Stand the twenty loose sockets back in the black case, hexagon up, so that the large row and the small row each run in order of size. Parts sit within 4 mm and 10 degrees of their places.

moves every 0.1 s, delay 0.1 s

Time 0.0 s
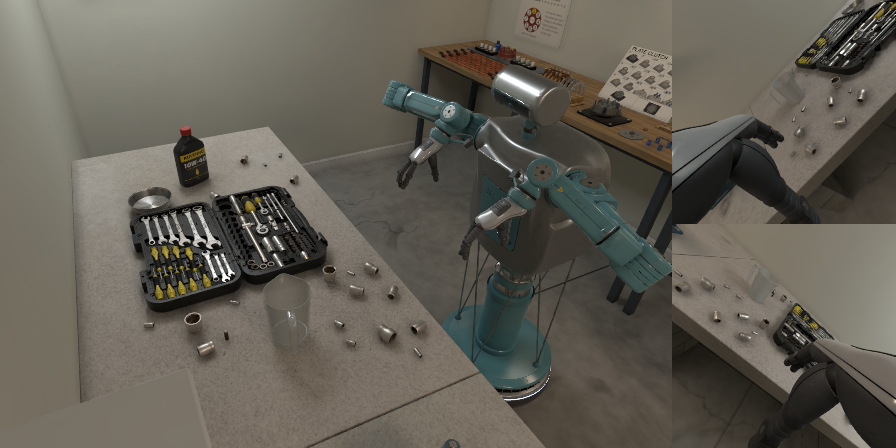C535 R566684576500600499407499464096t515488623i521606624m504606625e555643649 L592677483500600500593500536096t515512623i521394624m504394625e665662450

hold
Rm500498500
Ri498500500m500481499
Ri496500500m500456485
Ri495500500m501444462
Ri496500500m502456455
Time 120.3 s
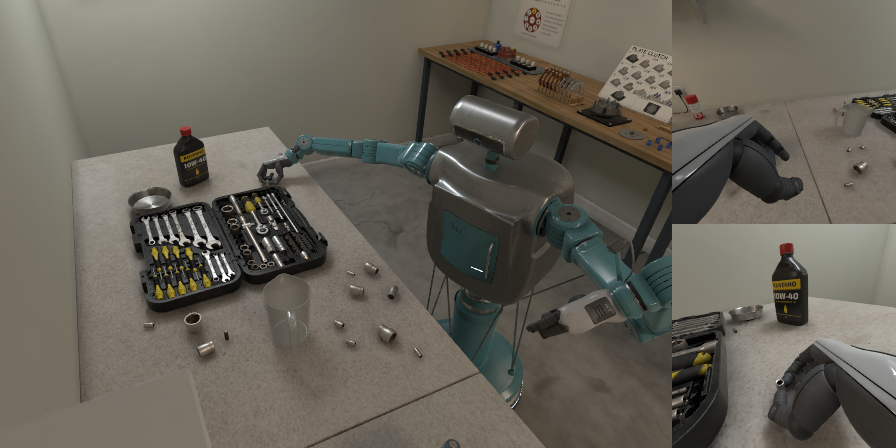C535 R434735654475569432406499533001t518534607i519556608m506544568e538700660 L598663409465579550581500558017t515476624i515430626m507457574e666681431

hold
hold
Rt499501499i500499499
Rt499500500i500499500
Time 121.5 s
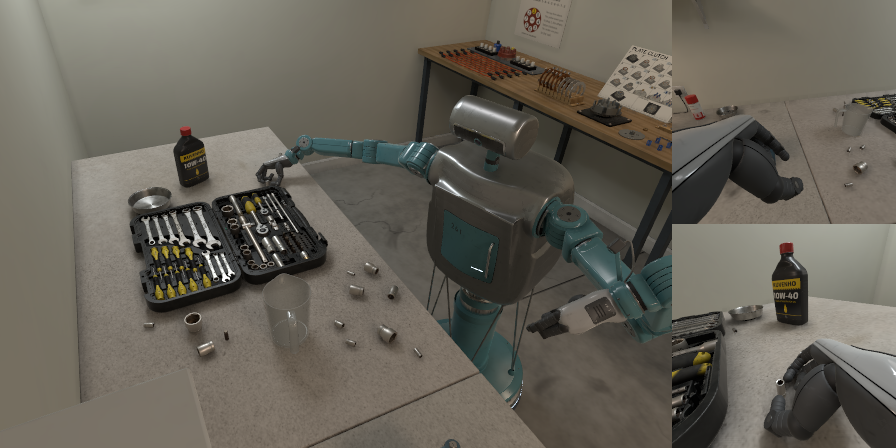C535 R434735654475569432406499533014t517526607i518566607m506543571e538700660 L598663409465579550581500558017t515476624i515430626m507457574e666681431

hold
Rm500500503
R500500500502501499500
R500499500504502497500e502489505
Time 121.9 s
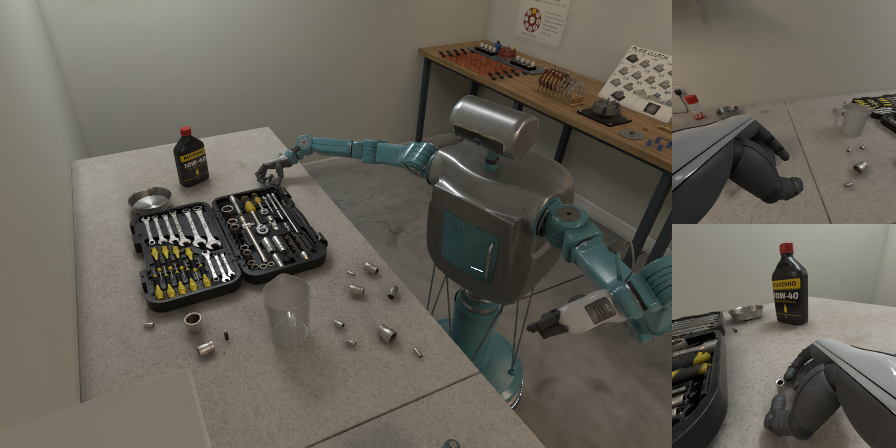C535 R434735654475570433406499534013t518527606i517567607m506543574e538700660 L598663409465579550581500558017t515476624i515430626m507457574e666681431

R500499500507504494500
R500499499510506492500
R500499499512506491500
R500499499513507491500
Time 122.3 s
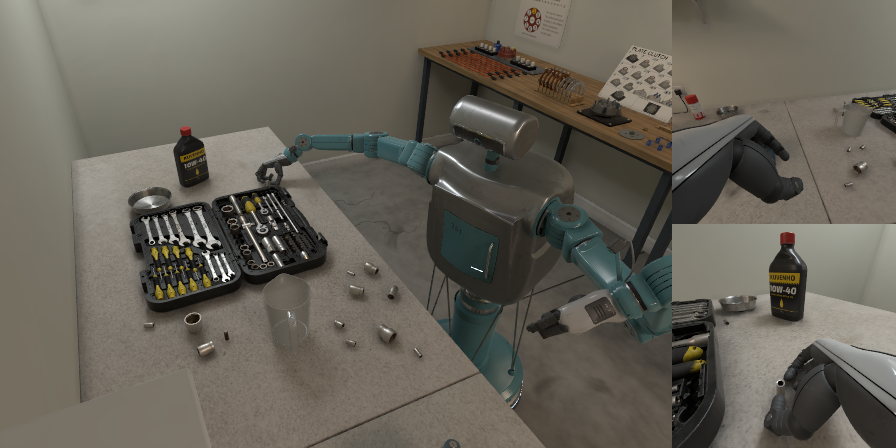C535 R434735655478580444409503541013t518527606i517567607m506543574e539692662 L598663409465579550581500558017t515476624i515430626m507457574e666681431

R500499499514507490500
R500499498514507490500
R500498498514508490500
R500498499514508490500
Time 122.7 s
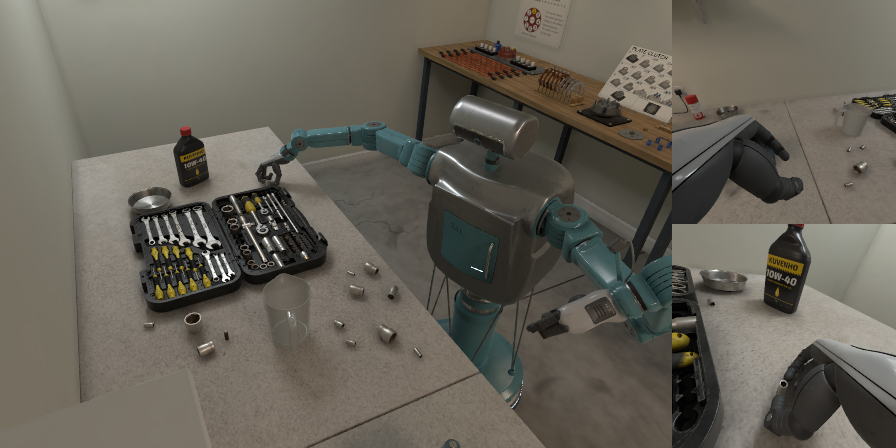C535 R435735655485592464414506551013t518527606i517567607m506543574e536684662 L598663409465579550581500558017t515476624i515430626m507457574e666681431

R500498499514508490500
R500499499514507490500
R500499499514507490500
R499499499514508490500
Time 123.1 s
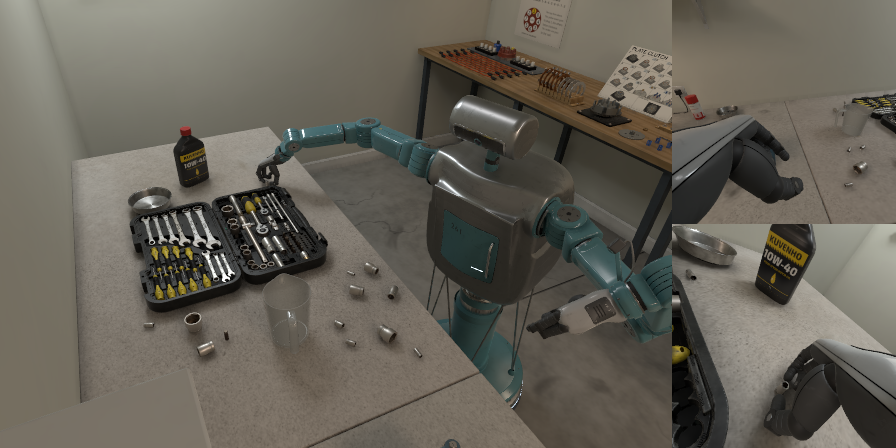C535 R435735655496599484421506561013t518527606i518567607m506543574e529680658 L598663409465579550581500558017t515476624i515430626m507457574e666681431

R499499499514508489500
R500498499514507489500
R500498499514507490500
R500498499513507491500
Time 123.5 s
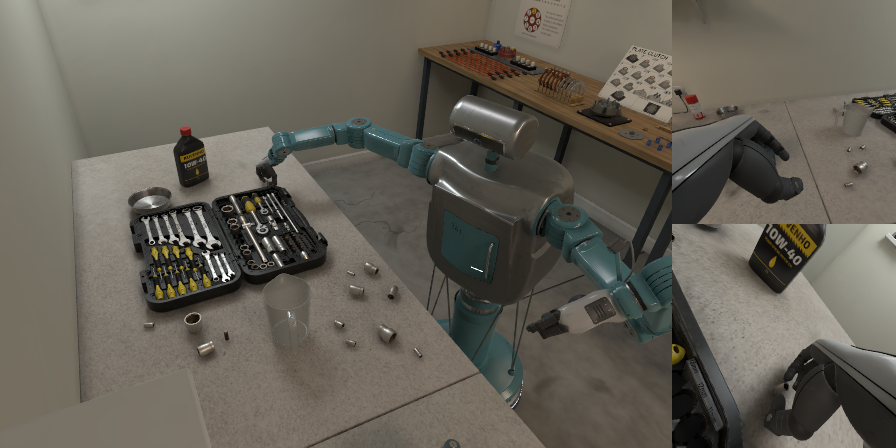C535 R435734656510599504429504571013t518527606i518567607m506543574e520678651 L598663409465579550581500558017t515476624i515430626m507457574e666681431

R500499499511506492500
R500499499509504494500
R500500500506503496500
hold
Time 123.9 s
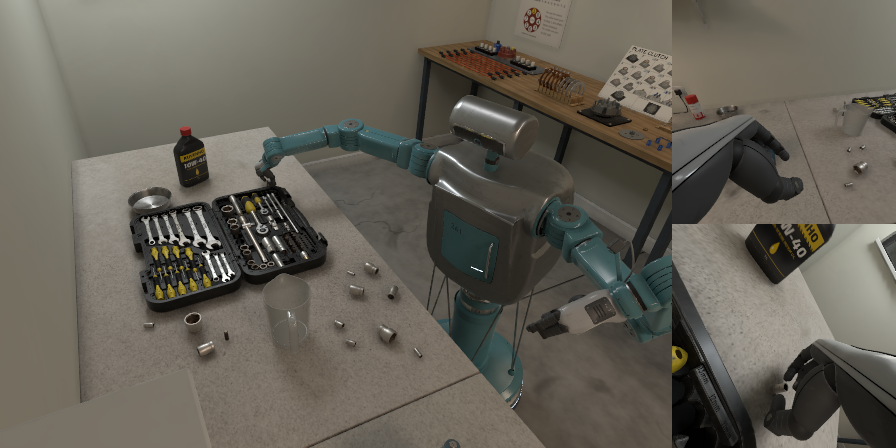C535 R436733656519597516435500576013t518527606i518567607m506543574e514677644 L598663409465579550581500558017t515476624i515430626m507457574e666681431

R500500500
hold
R500500500500500500500
R499500500
R499500499
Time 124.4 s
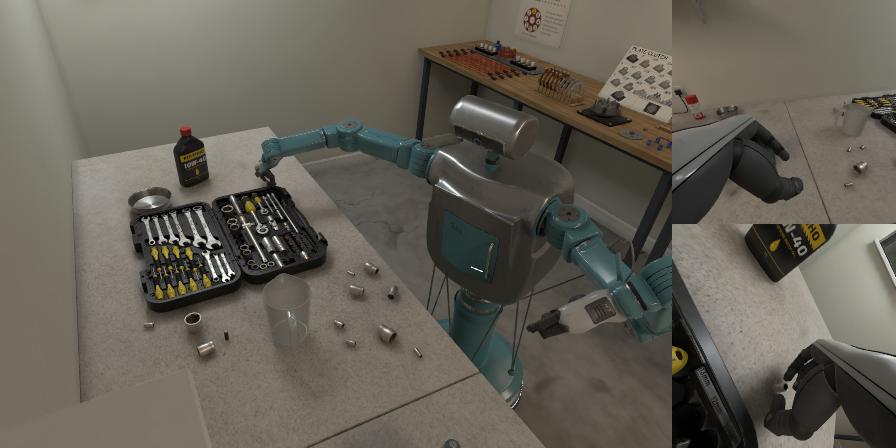C535 R436734656520597517435500576013t518527606i518567607m506543574e514677644 L598663409465579550581500558017t515476624i515430626m507457574e666681431

R499500499
hold
R499500500t500503500i500497500
Rt500505500i500495500
hold
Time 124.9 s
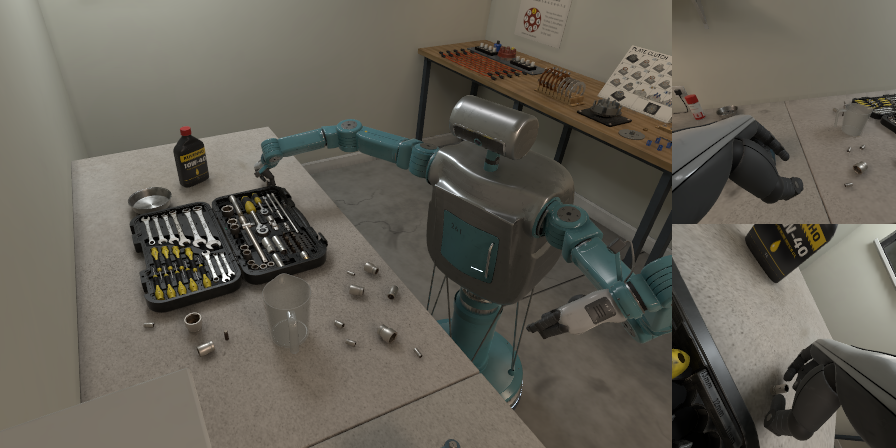C535 R435733656520597517435500576012t518528606i517566608m506543574e513677643 L598663409465579550581500558017t515476624i515430626m507457574e666681431

Ri501495500
Rt500502500i501495500
Ri501495500
Rt500502500i500495500
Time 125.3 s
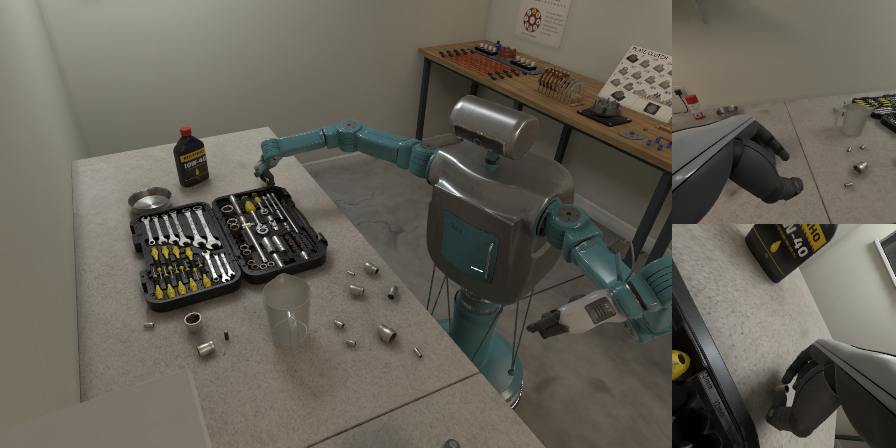C535 R435734656520597517435500576004t518532606i518560608m506543574e513677643 L598663409465579550581500558017t515476624i515430626m507457574e666681431

Rt500503500i500495500
Rt500503500i500495500
Rt500500499i500499499
Rt501502498i501498497m500500498
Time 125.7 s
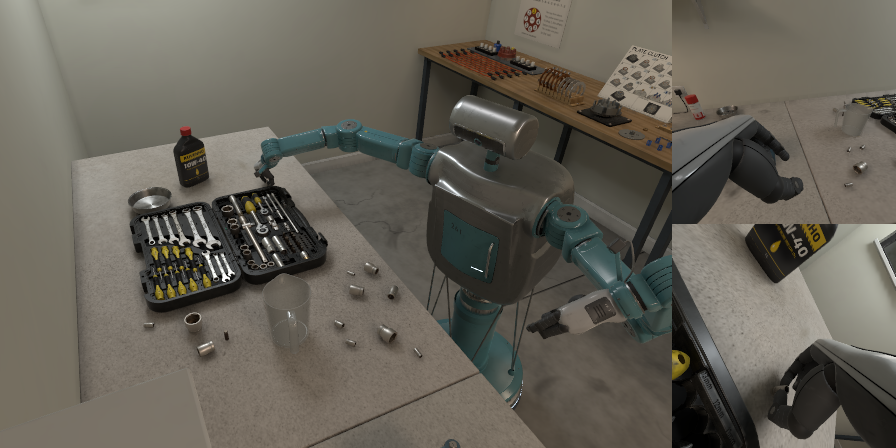C535 R435733656520597517435500576001t517534607i518556609m506543574e513677643 L598663409465579550581500558017t515476624i515430626m507457574e666681431

Rm500500497
Rt501504499i501496499
Rt500503499m500500497
Ri500496499m500500497
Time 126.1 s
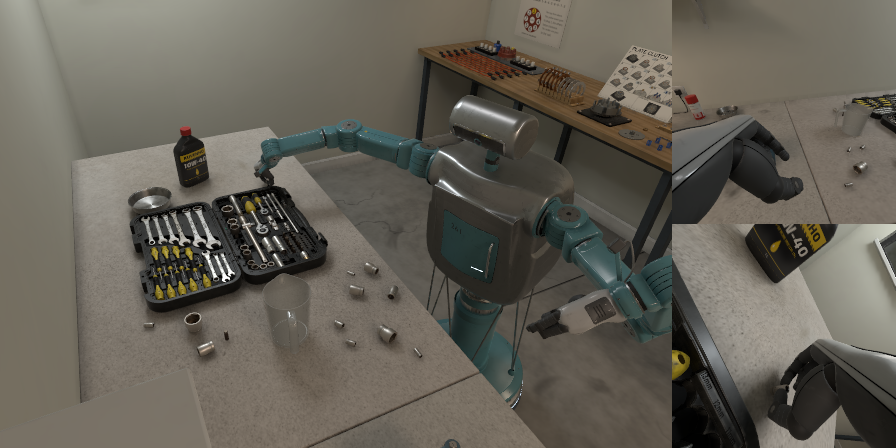C535 R435733656520597517435500576000t518534606i519556608m506543571e513677643 L598663409465579550581500558017t515476624i515430626m507457574e666681431

Rm500500497
hold
Rt500502499m500500497
R500500500t500501500i501498499m500501498
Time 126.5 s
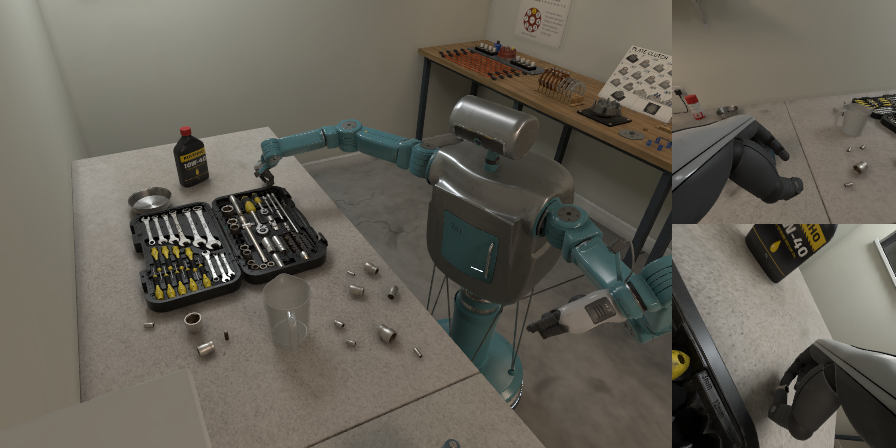C535 R435733656520597517435500576000t518534606i519556608m507544568e513677643 L598663409465579550581500558017t515476624i515430626m507457574e666681431

R500498500
R500496500m500500501
R500495500
R500492500
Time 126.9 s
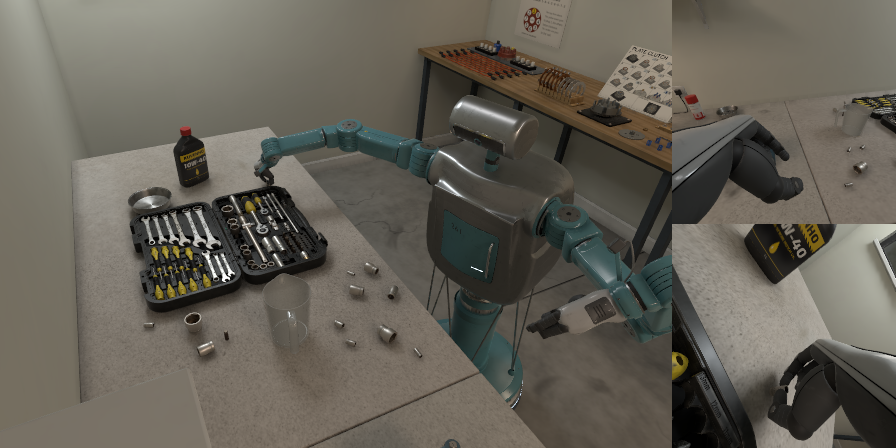C535 R435732656520597517435500576001t518534606i519556608m507544567e513677643 L598663409465579550581500558017t515476624i515430626m507457574e666681431

R500489500
R500484500
R500479500
R500471500
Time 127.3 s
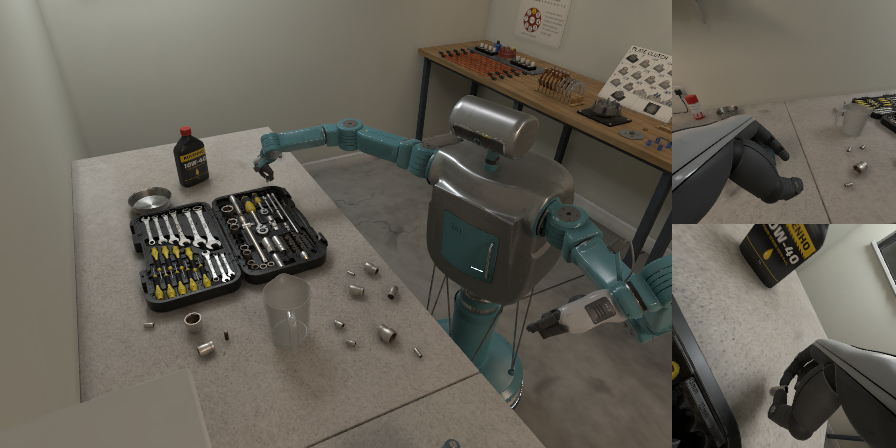C535 R435726656520597517435500576001t518534606i519556608m507544567e514676644 L598663409465579550581500558017t515476624i515430626m507457574e666681431

R500463500
R500462499
R500468499
R500479500t500502499i500497498
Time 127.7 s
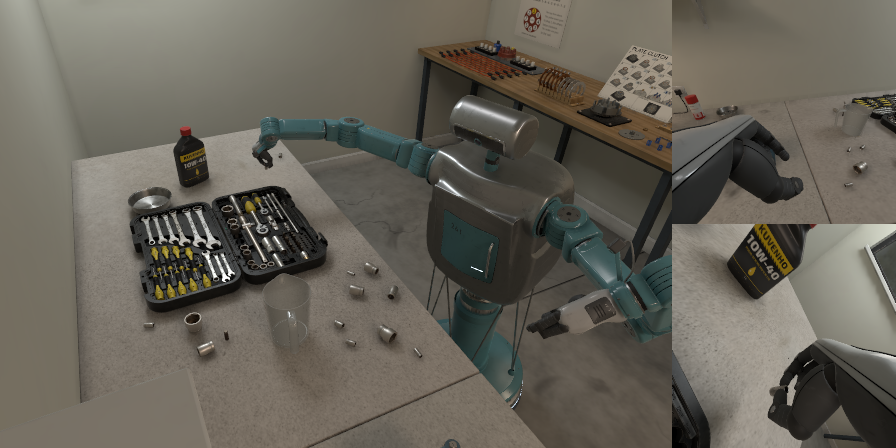C535 R435711656519597517435500576001t518534606i519556608m507544567e513673643 L598663409465579550581500558017t515476624i515430626m507457574e666681431

R500491500t500503499i500496498
R500498500
R500500500
hold
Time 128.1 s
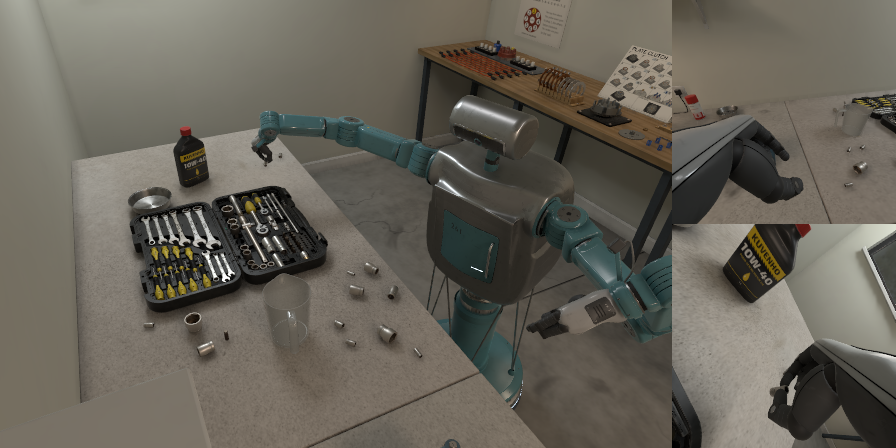C535 R435708656520597517435500576001t518534606i519556608m507544567e513673643 L598663409465579550581500558017t515476624i515430626m507457574e666681431

Rm500500499 B501500501
B508503510
B521509525
B535516541
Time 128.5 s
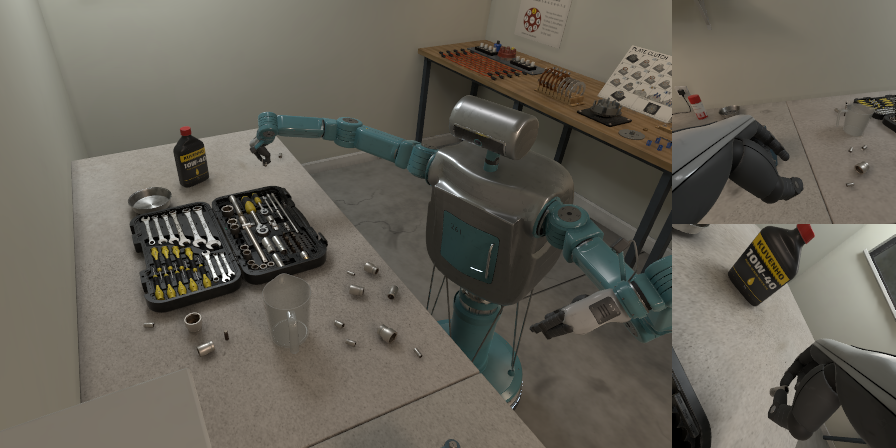C535 R431709646519597517433500574001t518534607i519555608m507544567e509672635 L601662405463579548579500561017t515476624i515430626m507457574e669681429

B544521552
Rm500500499 B548523557
Ri501496498 B546522555
Rt500504499 B538518547
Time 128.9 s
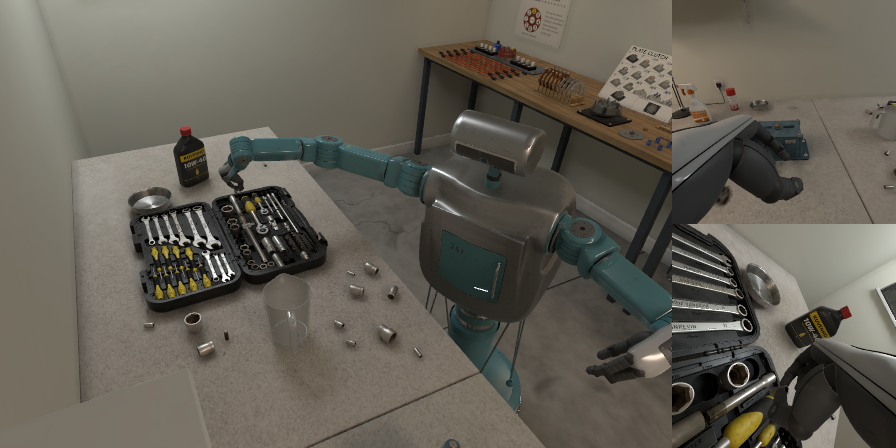C535 R412709590516597521421500562001t518534607i519555608m507544566e491672592 L620663380455579542568500573017t515476624i515430626m507457574e683681416

Rm500501499 B526512533
Rt500504498 B512506515
hold
hold
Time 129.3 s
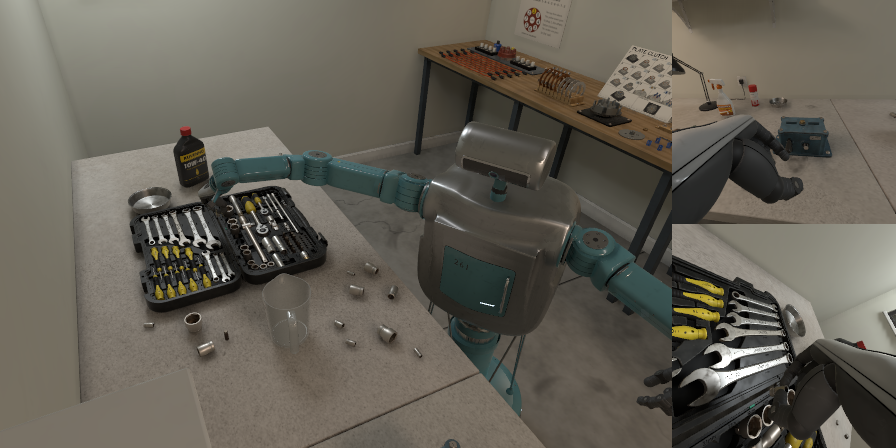C535 R408708569515597522418500557001t518534607i519556608m507545565e486672576 L629663372453579539563500577017t515476624i515430626m507457574e689681412

hold
hold
hold
hold
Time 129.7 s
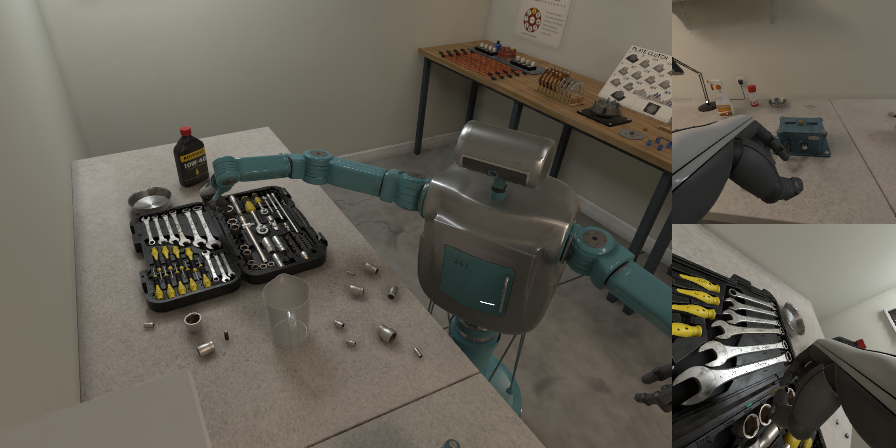C535 R408709570515597521418500557001t518534606i519556608m507545565e487673577 L629663373453579539564500577017t515476624i515430626m507457574e689681412

R508501504497501502500
R518501508495503504500
R527501513492505506500
R532502514490506508500
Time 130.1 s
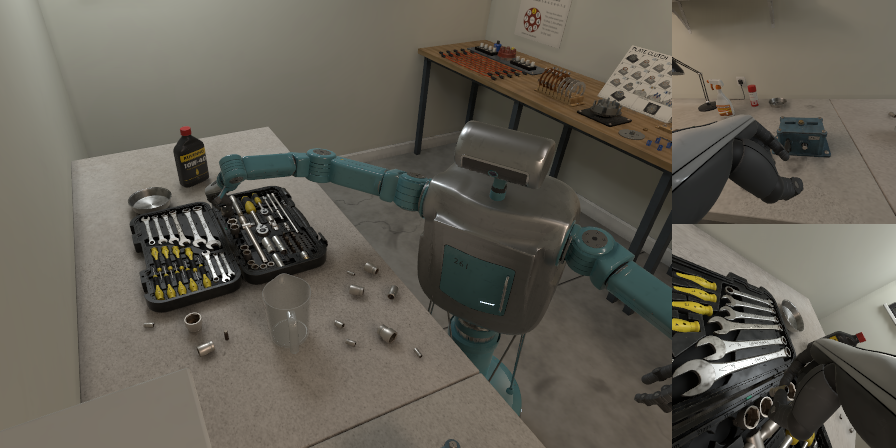C535 R414709572510598515420499560001t518534606i519556608m507545565e491676587 L629663373453579539564500577017t515476624i515430626m507457574e689681412

R538502517489506510500
R543503519488507511500
R546503520487508511500e546526542
R546503520487508511500e549531534
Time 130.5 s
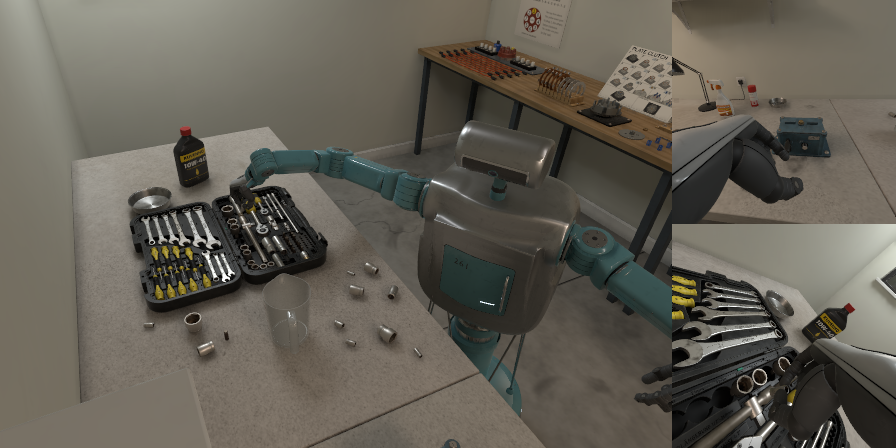C535 R431710579494600497426498568001t518534606i519556608m507545565e508684606 L629663373453579539564500577017t515476624i515430626m507457574e689681412

R547503521488509512500
R546504523490509511500
R536504526497509503500
R523504528504509495500e520490511 Le500500500
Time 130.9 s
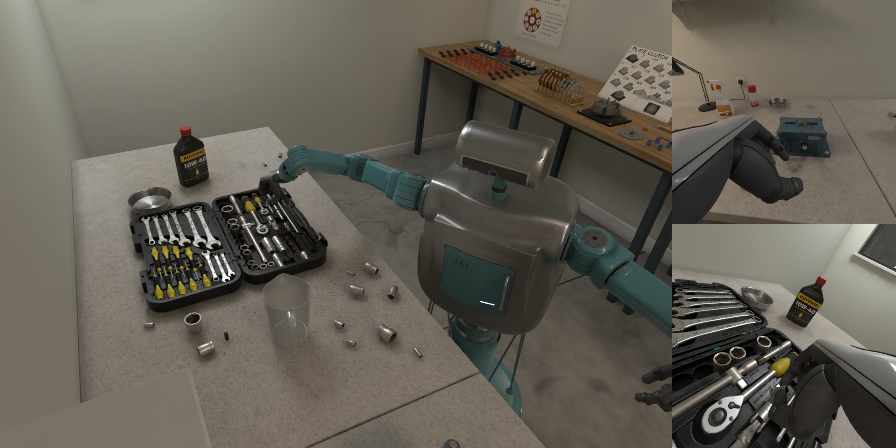C535 R448711589480597487436497577001t518534606i519556608m507545565e528695616 L629663373453579539564500577017t515476624i515430626m507457574e689681412

R510503526509507489500e503472507
R501502523511506486500t500503499e490467502
R496501519511505485500t500502499i500497498m500499501e481468496
R496501519511504484500m500499502e481470494
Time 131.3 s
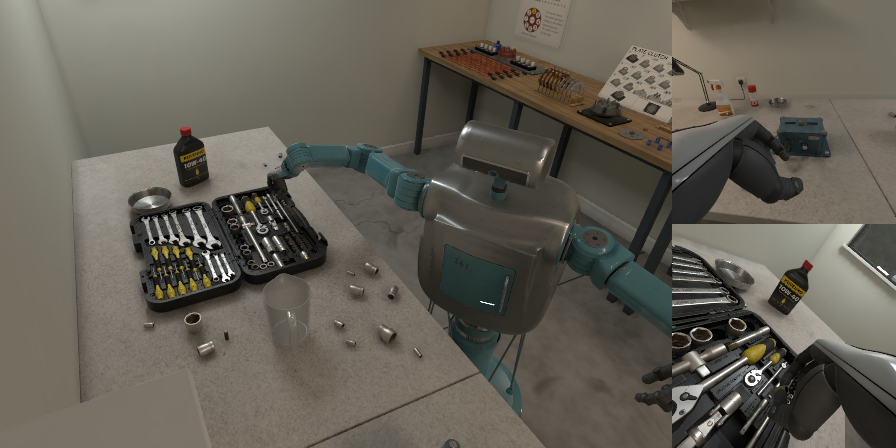C535 R451712599497600502443496582001t518534606i519556608m507545565e526683617 L629663373453579539564500577017t515476624i515430626m507457574e689681412

R496502519511504484500e481472492
R496502519511504485500m500500502e482475491
R496502519510504485500e480477488
R496502519510504484500e479481486
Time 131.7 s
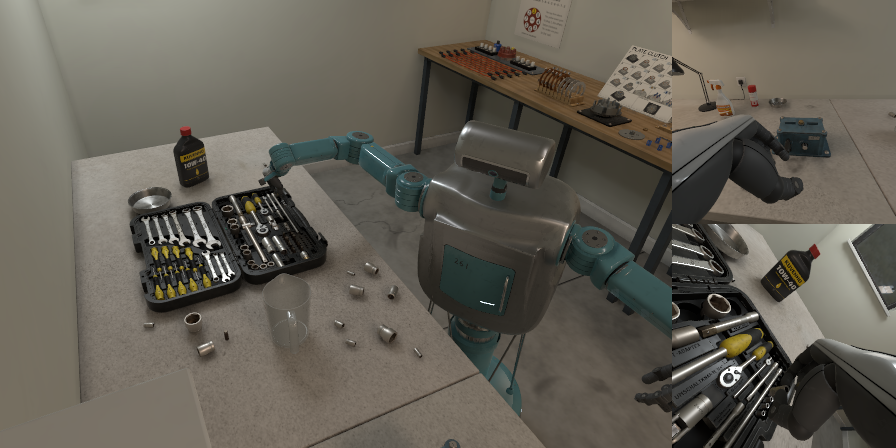C535 R450713608520597517447496585001t518534606i519556608m507544567e518672613 L629663373453579539564500577017t515476624i515430626m507457574e689681412

R496502519510504484500e479484485
R495503520510504485500e479488484
R496504520509504484500e478490482
R496505519509504484500e479494481
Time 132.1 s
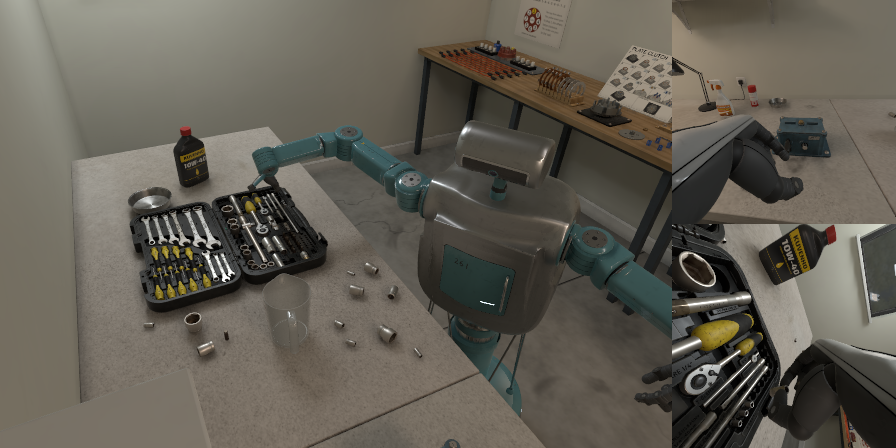C535 R449714617543586528451496587001t518534606i519556608m507544567e509666606 L629663373453579539564500577017t515476624i515430626m507457574e689681412

R497507516507503487500
R498509513506502490500i501496498
R498512510504502493500
R498514507503501495500
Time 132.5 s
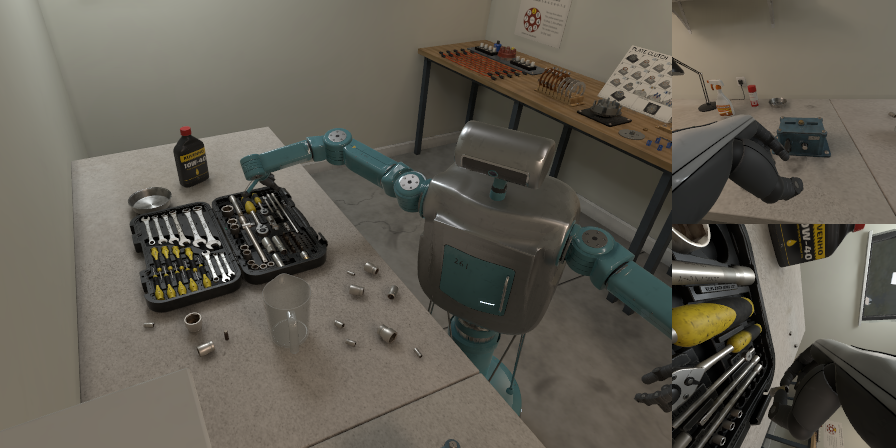C535 R448717622557575533455496589001t518534606i519556608m507544568e502668600 L629663373453579539564500577017t515476624i515430626m507457574e689681412

R499514504502501496500
R500511503502500498500
R500506502501500499500
hold
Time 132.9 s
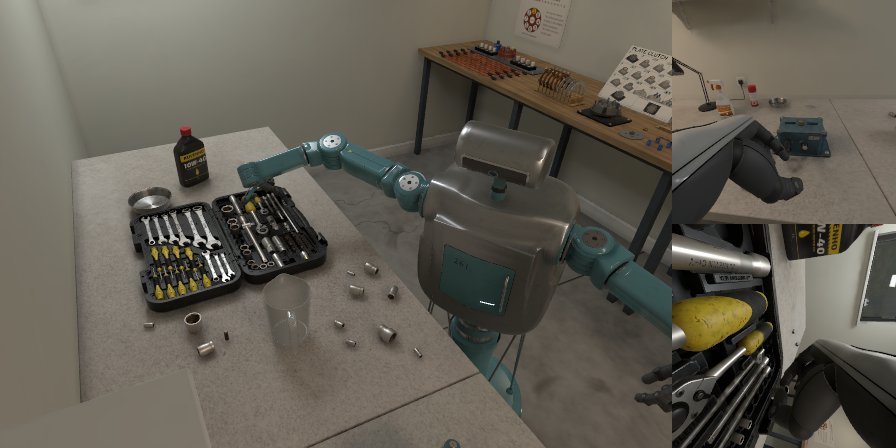C535 R448722624561572534455496589001t518534606i519555608m507544568e500670598 L629663373453579539564500577017t515476624i515430626m507457574e689681412

hold
hold
R501503500
R502505501
R502506501
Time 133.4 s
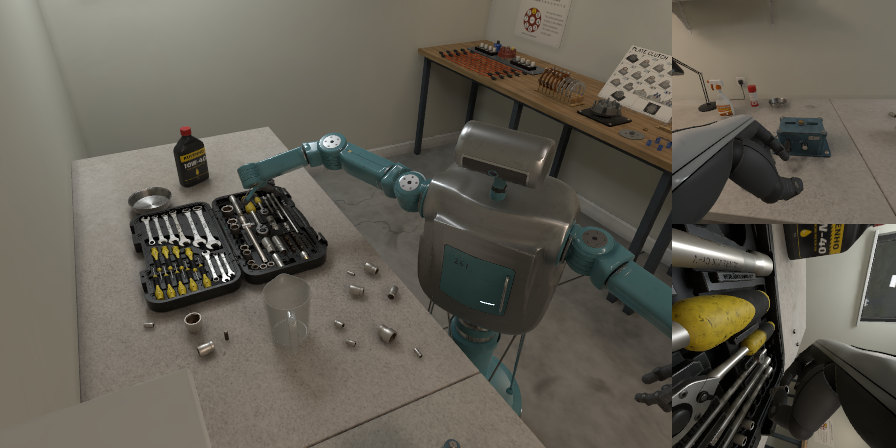C535 R448723624561572534455496589001t518534606i519555608m507544568e500670598 L629663373453579539564500577017t515476624i515430626m507457574e689681412

R502505501
R501505500
R500504500501500500500
R499503499
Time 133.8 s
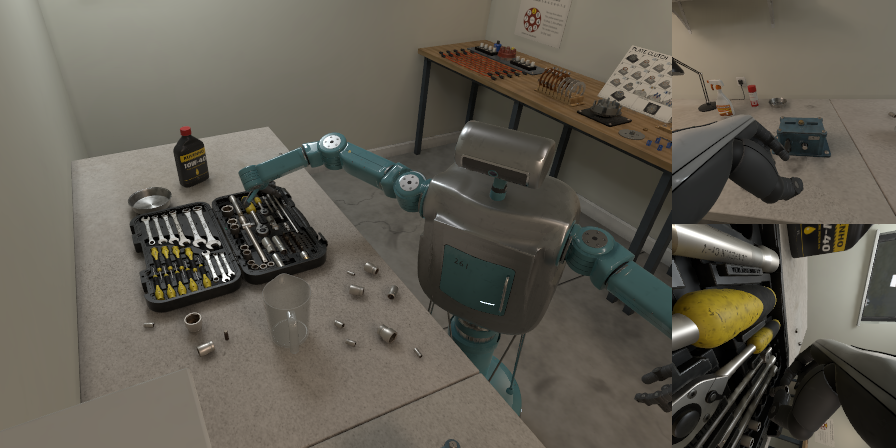C535 R449725624561572534455496589001t518534606i519555608m507544568e500670598 L629663373453579539564500577017t515476624i515430626m507457574e689681412

R498502499
R498501500499500501500
R499501500499500503500
R500501500498500505500
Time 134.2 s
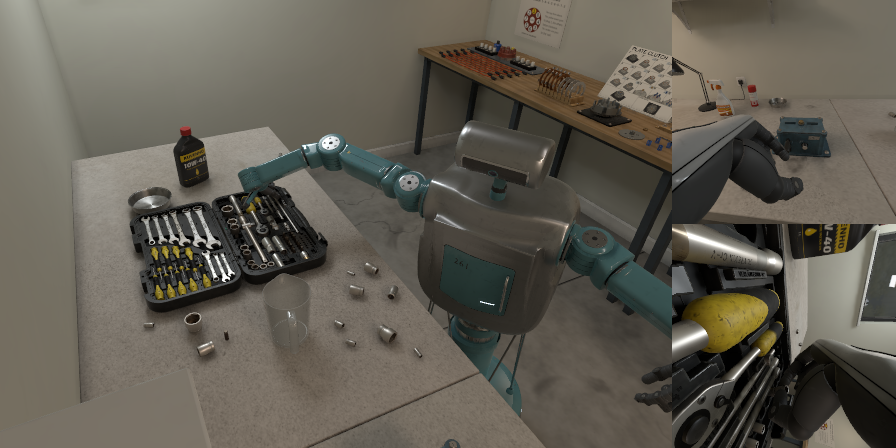C535 R448725624559573534455495589001t518534606i519555608m507544568e500670598 L629663373453579539564500577017t515476624i515430626m507457574e689681412

R500501500496500507500
R501500500495500510500
R502500501494500513500
R503500502493500515500
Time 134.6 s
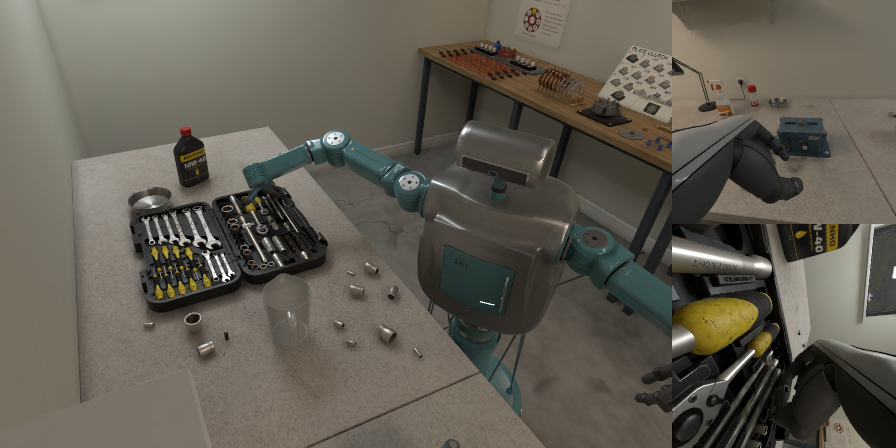C535 R448726624549582529455495589001t518534606i519556608m507544568e505667603 L629663373453579539564500577017t515476624i515430626m507457574e689681412

R503500502493500515500
R503499502493500515500
R504499502493500514500
R504500502495500511500
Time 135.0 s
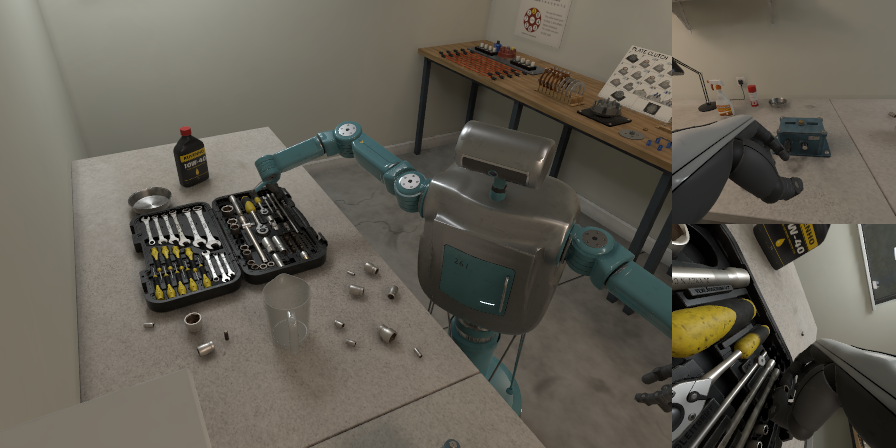C535 R449726624530593520456495590001t517534606i519556608m507544568e515664610 L629663373453579539564500577017t515476624i515430626m507457574e689681412

R503501501496500508500
hold
hold
hold
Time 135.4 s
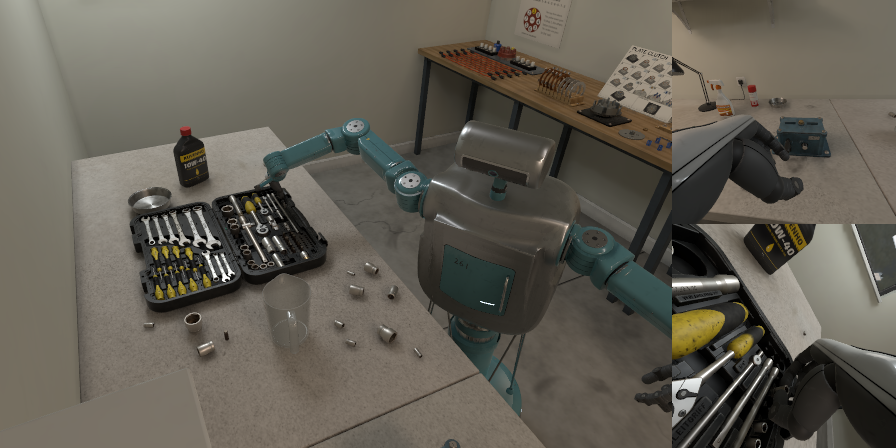C535 R449726624523596516457495590001t518534606i519555608m507544568e518663612 L629663373453579539564500577017t515476624i515430626m507457574e689681412

hold
hold
R500499501
hold
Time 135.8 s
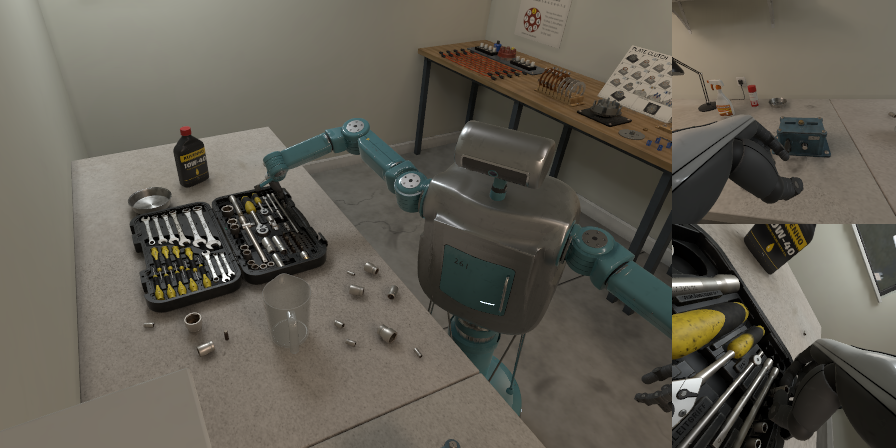C535 R449726625523596516457495590001t518534606i519555608m507544568e518663612 L629663373453579539564500577017t515476624i515430626m507457574e689681412

hold
R500500501
hold
hold
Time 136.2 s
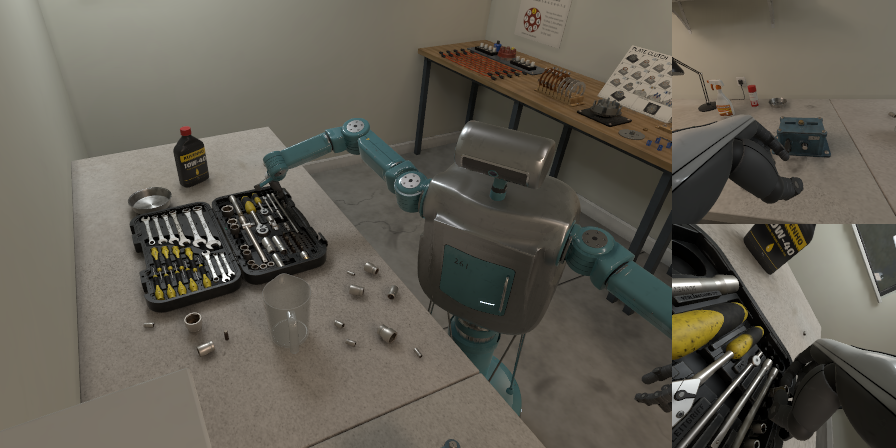C535 R449726625523596516456495590001t517534607i519555608m507544568e518663612 L629663373453579539564500577017t515476624i515430626m507457574e689681412

Rt500501500i500498499
Rt500501500i500500501
Rt500499500i500501500
Rt500498500i500502500
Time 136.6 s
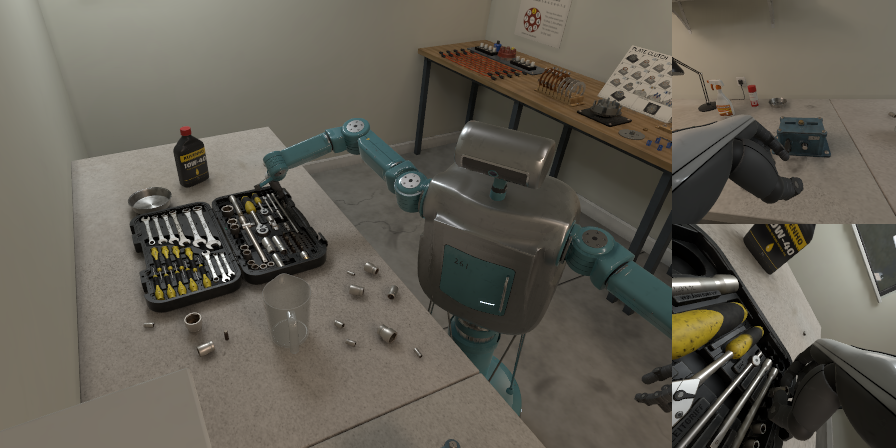C535 R449726625523596516457495590001t517534607i519556609m507544568e518663612 L629663373453579539564500577017t515476624i515430626m507457574e689681412

Rt500497500i500503499
hold
Rt500499500i499504500m500500502
Rt500502500m500500504
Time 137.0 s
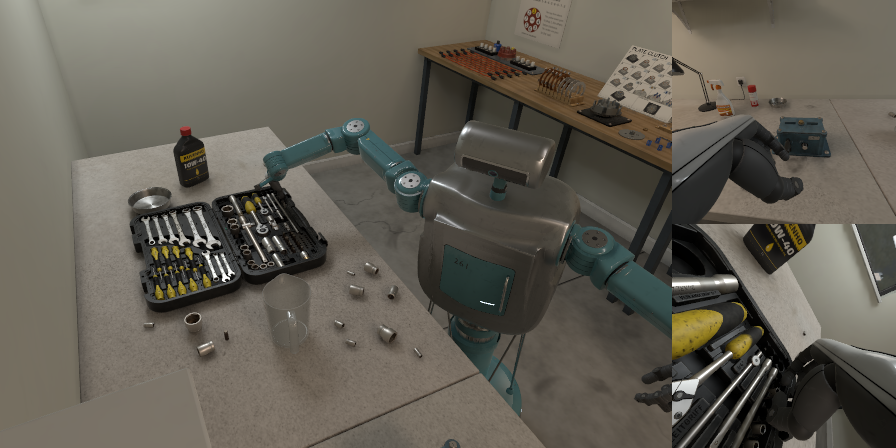C535 R449726625523596516457495590006t517531607i519559608m507544568e518663612 L629663373453579539564500577017t515476624i515430626m507457574e689681412

Ri499502500m500500505
Rm500500504
hold
Rm499500502
hold
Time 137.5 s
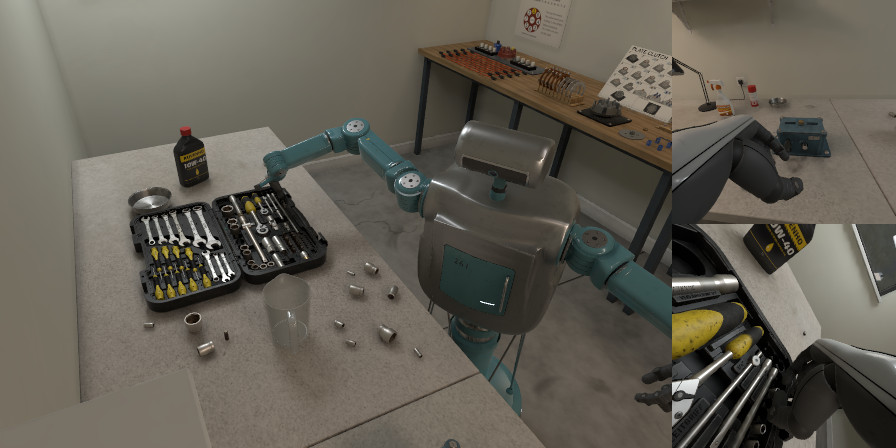C535 R449726625523596516457495590004t517533607i518561608m506544574e518663612 L629663373453579539564500577017t515476624i515430626m507457574e689681412

R500499500
R499491498
R496482496500499501500
R488477490499496502500
R481478485499494503500t500497499i500502499
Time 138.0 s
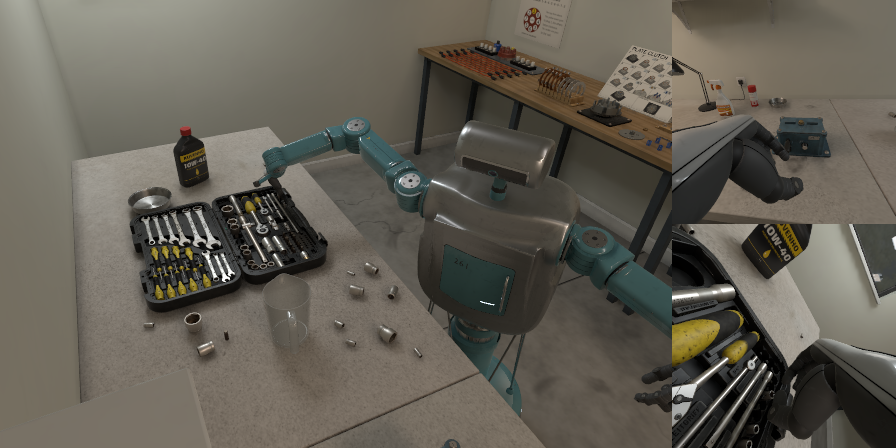C535 R447720623521596517455495589004t517533607i518561608m506544574e518662612 L629663373453579539564500577017t515476624i515430626m507457574e689681412

R471486477498491504500t499492500i499508499e485506492
R464494472498489504500t499488500i499511499e480510489
R461500468498488504500i499509500
R461502468498488505500t500495500
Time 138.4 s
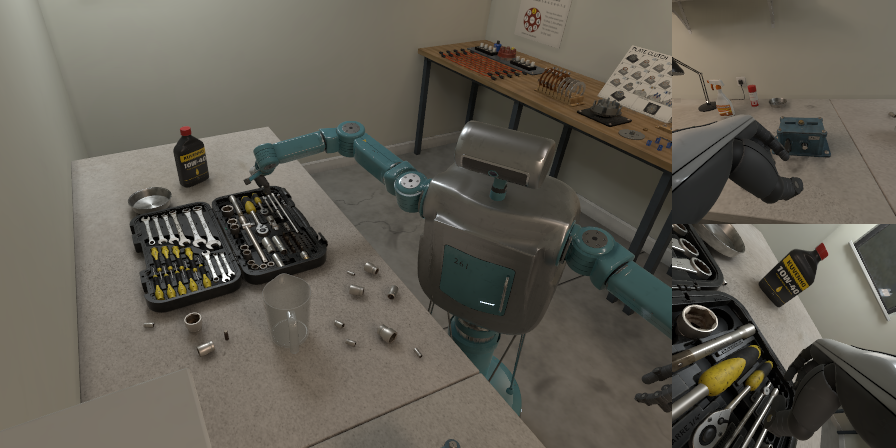C535 R433716612514598516442495581019t517523607i517571607m506544574e510665607 L629663373453579539564500577017t515476624i515430626m507457574e689681412

R461503468497488505500
R461503469496488505500
R461503469496488505500
R461503469497487505500
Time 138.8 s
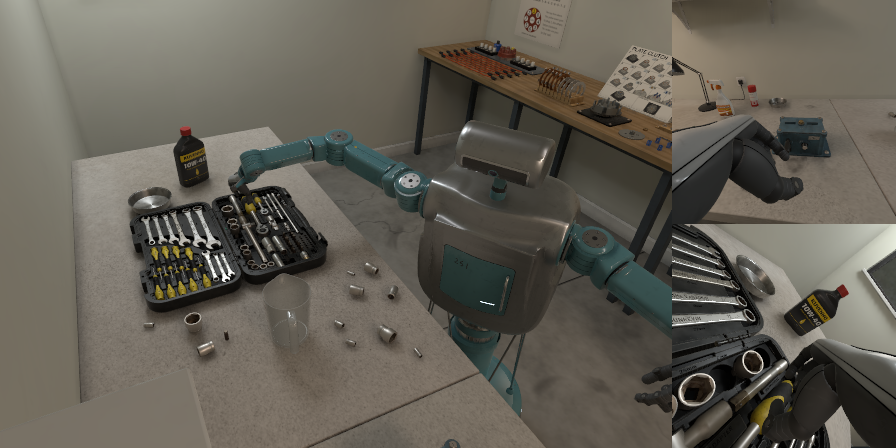C535 R417718598505599513429494571021t517522607i517572608m506544574e501669599 L629663373453579539564500577017t515476624i515430626m507457574e689681412

R461503469497487505500
R461503469496488505500
R463503471496489504500
R466503473496490504500
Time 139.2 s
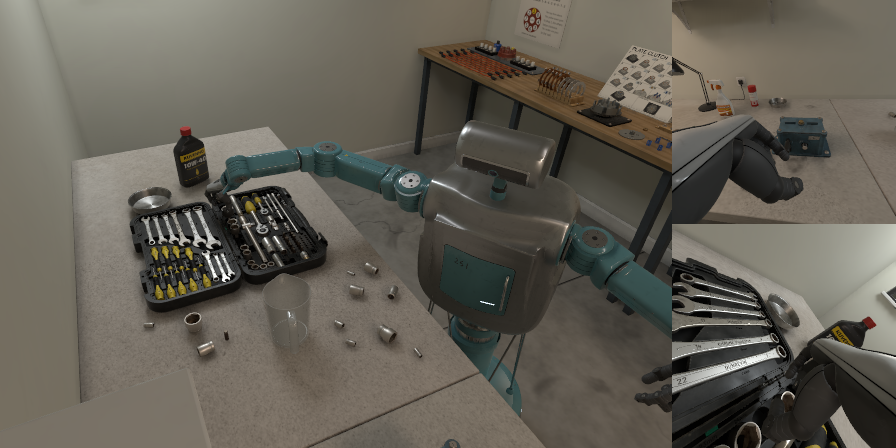C535 R400719585498600508418494558021t517522607i517572608m506544574e492675588 L629663373453579539564500577017t515476624i515430626m507457574e689681412

R472502478497491503500
R479501484498493503500
R488500491499496502500
hold
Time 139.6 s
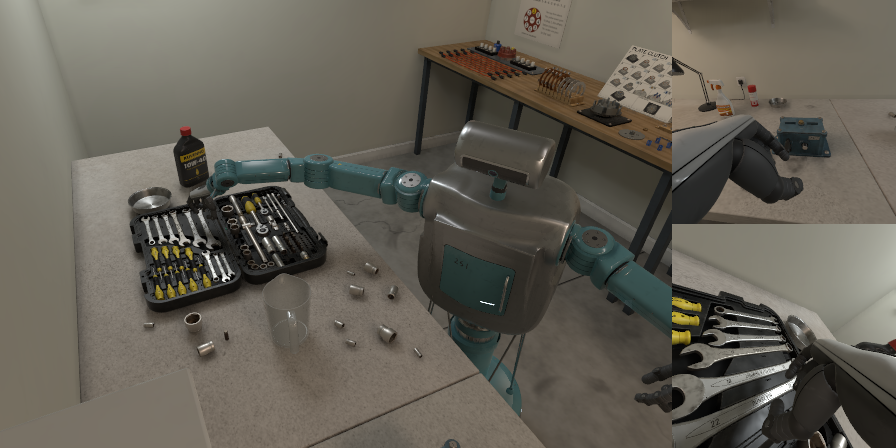C535 R391720578494600504413493549021t517522607i517572608m506544574e487678579 L629663373453579539564500577017t515476624i515430626m507457574e689681412

hold
hold
R500501500 B499499503
B497496513
